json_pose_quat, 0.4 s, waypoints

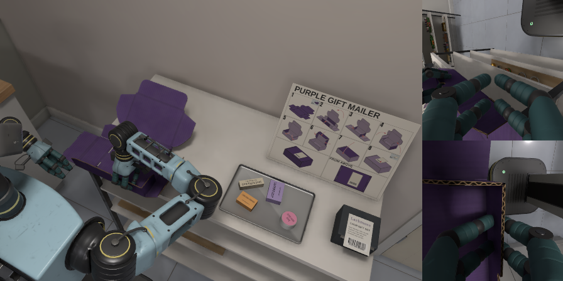R 345 -19 46, -21 0 -98, -98 -1 21, 0, tips 19 -4 129, 19 8 130, -19 8 131, -19 -4 129. L 289 207 39, 0 -79 -62, 0 62 -79, 3, tips 18 10 131, 19 -10 131, -19 -10 131, -19 10 131. Base. Camera -44 -490 1029, 56 24 -80, 44 -90 3
{"right": {"position": [0.345, -0.019, 0.046], "rotation": [0.074, 0.707, -0.699, -0.073], "gripper": 0.000, "thumb": [0.019, -0.004, 0.129], "index": [0.019, 0.008, 0.130], "middle": [-0.019, 0.008, 0.131], "ring": [-0.019, -0.004, 0.129]}, "left": {"position": [0.289, 0.207, 0.039], "rotation": [0.001, -0.003, 0.899, -0.438], "gripper": 0.003, "thumb": [0.018, 0.010, 0.131], "index": [0.019, -0.010, 0.131], "middle": [-0.019, -0.010, 0.131], "ring": [-0.019, 0.010, 0.131]}, "base": [0.000, 0.000, 0.000]}

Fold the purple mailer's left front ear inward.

{"right": {"position": [0.345, -0.019, 0.045], "rotation": [0.075, 0.707, -0.699, -0.074], "thumb": [0.019, 0.019, 0.114], "index": [0.019, -0.029, 0.101], "middle": [-0.019, -0.029, 0.102], "ring": [-0.019, 0.028, 0.105]}, "left": {"position": [0.308, 0.203, 0.041], "gripper": 0.004}}
